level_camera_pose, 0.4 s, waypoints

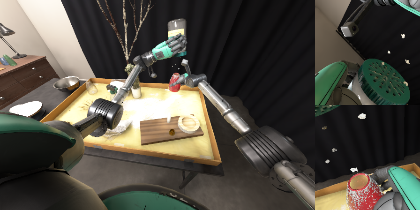R 115 378 602, -63 66 42, 56 1 83, 68, tips 15 6 124, 21 87 125, 4 91 125, -13 88 122, -28 84 109. L 103 153 618, 65 -36 67, -61 27 74, 82, tips 15 2 124, 21 -94 125, 4 -95 125, -13 -95 121, -28 -90 109. Base. Head 20 44. Camera 593, 0 70 72, 100 0 0
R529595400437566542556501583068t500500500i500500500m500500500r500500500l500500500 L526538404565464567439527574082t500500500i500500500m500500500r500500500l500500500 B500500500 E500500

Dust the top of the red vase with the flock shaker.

R529594400437565542556501583053t501524498i499487500m501491499r500496500 L527536401565464567439527574067t500459496i499523500m500511500r500506500
